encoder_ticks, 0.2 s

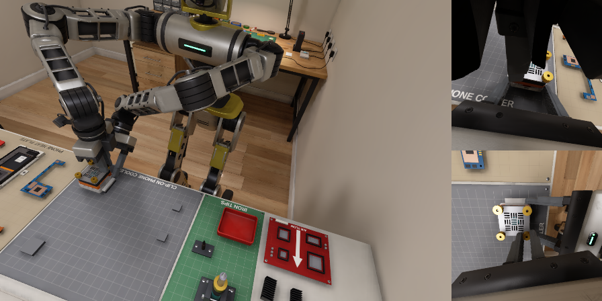R joints 99 24 -109 88 -81 75 132, 477 -89 66, 0 0 -100, -94 -34 0, 14. L joints 89 -18 -121 83 -136 83 -56, 469 -115 23, 79 9 -61, 11 -99 0, 66. Torso joints 380. Base. Camera 747 325 571, -69 -18 -70, -37 92 13
3173,2320,804,3051,1127,2896,3544,14,3064,1844,670,2988,498,2990,1406,66,380,0,0,2048

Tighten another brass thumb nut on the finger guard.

3195,2312,772,3051,1149,2875,3854,8,3065,1845,671,2988,499,2989,1405,50,380,0,0,2048
